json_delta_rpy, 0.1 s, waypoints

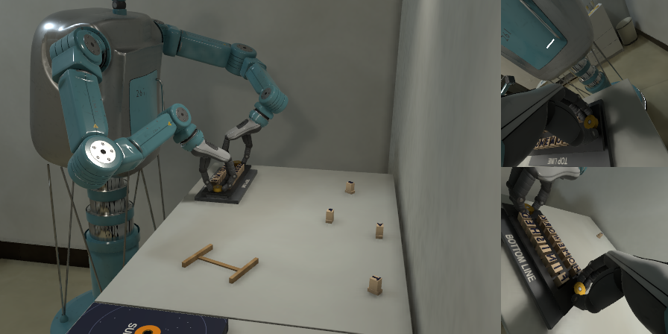R 385 -110 44, 3 1 -100, 94 34 3, 23, tips 15 27 124, 24 65 125, 7 64 125. L 384 112 44, -3 -2 -100, 91 42 -4, 24, tips 15 -25 124, 24 -64 126, 7 -63 125. Base. Camera 762 -1433 564, -20 93 -32, 98 21 0

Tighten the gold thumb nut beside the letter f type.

{"right": {"position": {"x": -0.6, "y": -0.7, "z": -2.8}, "rotation": {"roll": 0.1, "pitch": -0.4, "yaw": 0.0}, "grip": 0.05, "thumb": {"thumb_x": 2.0, "thumb_y": 22.8, "thumb_z": -6.9}, "index": {"index_x": -1.9, "index_y": -10.2, "index_z": -2.9}, "middle": {"middle_x": -1.2, "middle_y": -9.3, "middle_z": -3.9}}, "left": {"position": {"x": 0.0, "y": 0.0, "z": -2.0}, "rotation": {"roll": 0.1, "pitch": -0.2, "yaw": 0.0}, "grip": 0.04, "thumb": {"thumb_x": 3.0, "thumb_y": -29.7, "thumb_z": -10.1}, "index": {"index_x": -2.5, "index_y": 14.8, "index_z": -5.2}, "middle": {"middle_x": -1.0, "middle_y": 11.9, "middle_z": -6.1}}, "base": {"forward": 0.1, "left": 0.2, "turn_left": 0.0}}
